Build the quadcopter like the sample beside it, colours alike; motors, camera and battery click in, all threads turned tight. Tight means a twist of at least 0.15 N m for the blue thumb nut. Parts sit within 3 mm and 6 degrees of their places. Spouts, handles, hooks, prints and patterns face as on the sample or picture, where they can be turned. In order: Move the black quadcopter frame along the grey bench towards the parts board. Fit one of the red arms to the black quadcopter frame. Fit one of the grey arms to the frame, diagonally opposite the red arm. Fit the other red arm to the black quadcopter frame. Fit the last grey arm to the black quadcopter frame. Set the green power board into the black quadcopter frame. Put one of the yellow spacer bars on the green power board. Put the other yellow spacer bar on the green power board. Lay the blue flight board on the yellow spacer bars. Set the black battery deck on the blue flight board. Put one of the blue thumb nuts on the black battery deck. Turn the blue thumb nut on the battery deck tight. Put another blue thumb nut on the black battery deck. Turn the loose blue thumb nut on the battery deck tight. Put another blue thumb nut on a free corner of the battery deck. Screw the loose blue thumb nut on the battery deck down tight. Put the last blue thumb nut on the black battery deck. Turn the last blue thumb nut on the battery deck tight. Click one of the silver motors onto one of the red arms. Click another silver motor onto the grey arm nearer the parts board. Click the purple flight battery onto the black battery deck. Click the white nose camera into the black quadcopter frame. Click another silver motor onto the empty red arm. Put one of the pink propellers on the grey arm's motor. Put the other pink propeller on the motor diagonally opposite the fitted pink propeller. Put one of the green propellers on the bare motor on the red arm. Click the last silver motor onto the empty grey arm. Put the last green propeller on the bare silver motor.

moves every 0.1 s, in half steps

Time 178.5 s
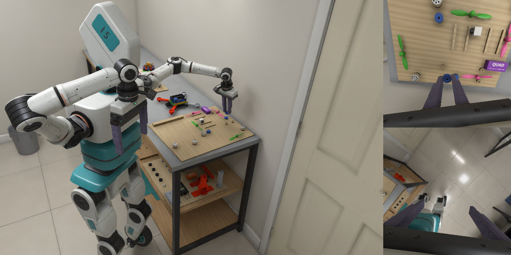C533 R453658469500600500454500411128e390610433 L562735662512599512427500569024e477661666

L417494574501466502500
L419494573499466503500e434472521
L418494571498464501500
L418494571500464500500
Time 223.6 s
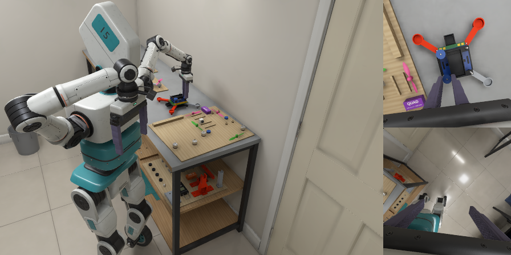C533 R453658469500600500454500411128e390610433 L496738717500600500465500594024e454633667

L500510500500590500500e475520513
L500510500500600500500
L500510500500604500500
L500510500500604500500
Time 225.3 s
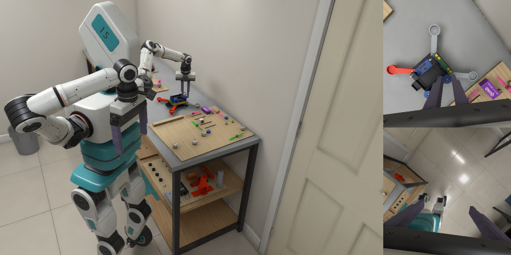C533 R453658469500600500454500411128e390610433 L496738717501600500600499495024e443643671

L500502500501502502500
L500500500
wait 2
L500500500501502502515
hold
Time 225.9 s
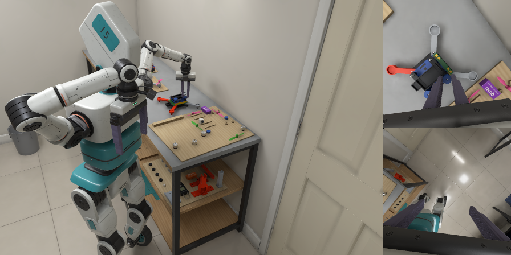C533 R453658469500600500454500411128e390610433 L496738717500600500600499495024e443642671

hold
hold
hold
L500500500500500500500
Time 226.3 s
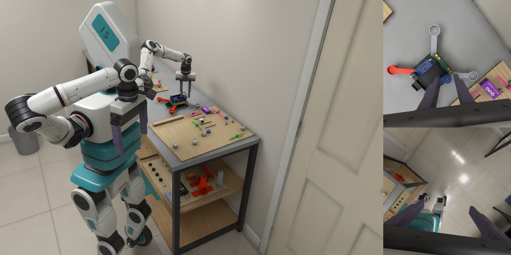C533 R453658469500600500454500411128e390610433 L496738717500600500600500494039e443642671

hold
hold
L502490499
L503478493
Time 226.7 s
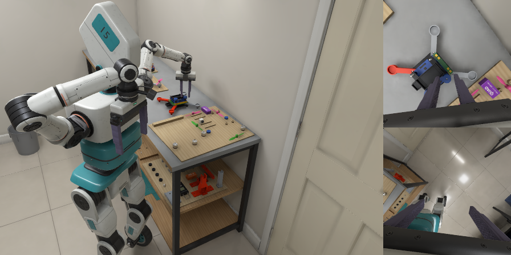C533 R453658469500600500454500411128e390610433 L496737716500600500600500494039e443642671

L511472470
L523476445
L534490423e496474491
L540504407e503482493
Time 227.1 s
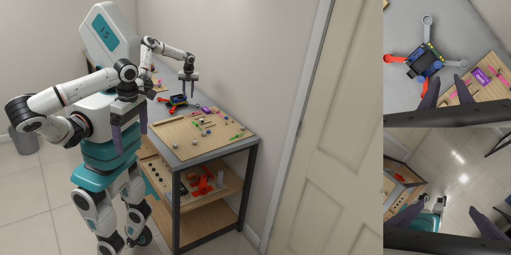C533 R453658469500600500454500411128e390610433 L500733706500600501600500494039e441636669

L543512400e511484495
L544512399e518486495
L544510399
L544510399
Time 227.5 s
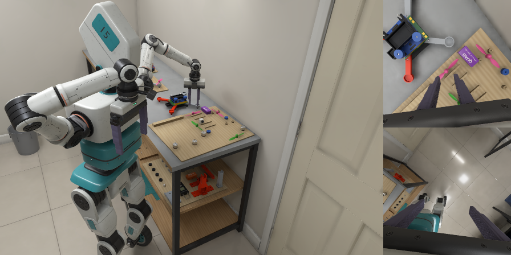C533 R453658469500600500454500411128e390610433 L511735681500600501600500494039e445632668

L544510399
L543512400
L543512400e543516502
L543510400
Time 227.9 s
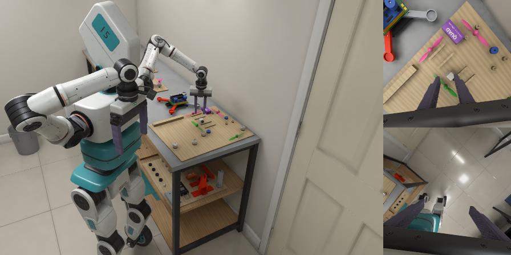C533 R453658469500600500454500411128e390609433 L519737662500600501600500494039e454633667

L543510400
L542510403
L537510413
L532508427
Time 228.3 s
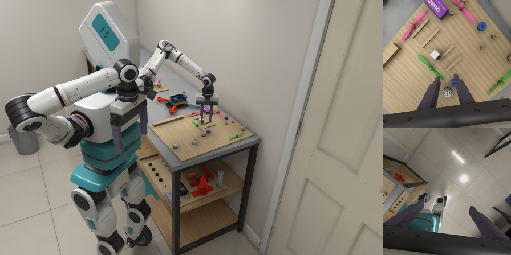C533 R453658469500600500454500411128e390609433 L529740639500600501600500494039e465640667

L526506446
L515504463
L510502479
L506502488
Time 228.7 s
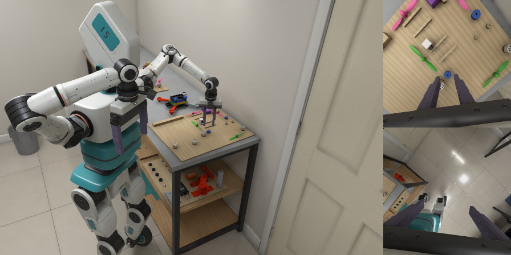C533 R453658469500600500454500411128e390609433 L532741632500600500600500494039e471646667

hold
L501500497
hold
hold
L498508501
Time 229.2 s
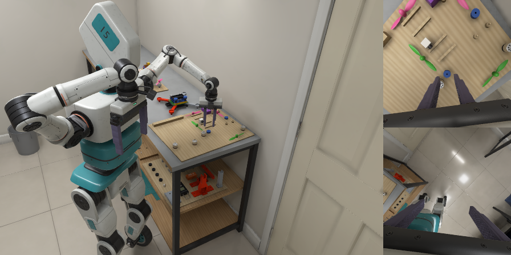C533 R453658469500600500454500411128e390609433 L533741631500600500600500494039e472647667

L499518503500498500500
L499532503
L501542502500498500500
L501538502
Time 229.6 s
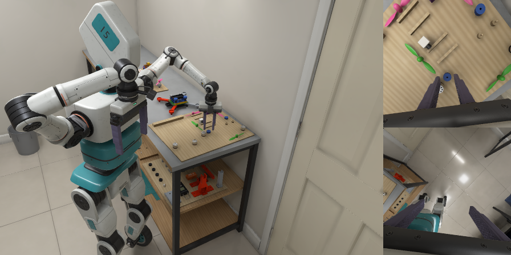C533 R453658469500600500454500411128e390609433 L532748632500600500600500496039e473649666

L500528500
L500516500
L500508500
hold
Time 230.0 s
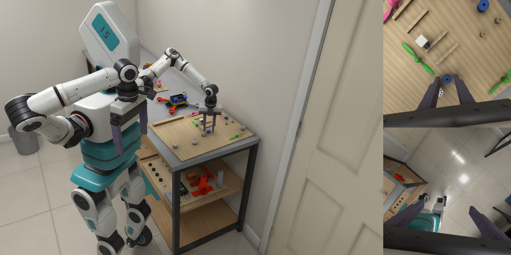C533 R453658469500600500454500411128e390609433 L533751632500600500600500496039e475650666

hold
hold
L500500500500500500461
hold
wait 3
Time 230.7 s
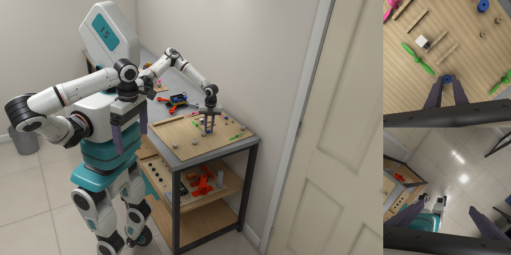C533 R453658469500600500454500411128e390609433 L533751632500600500600500496024e475650666

hold
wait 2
L500490500
L500474500
L498450504500498500500
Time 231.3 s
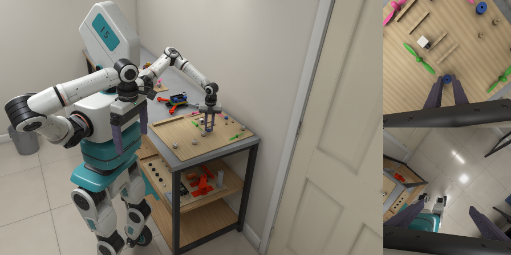C533 R453658469500600500454500411128e390609433 L533749632500600500600500496024e474649666

L492434513500494500500e472472505
L472442541498482501500
L454462571498470501500
L445480586500464500500
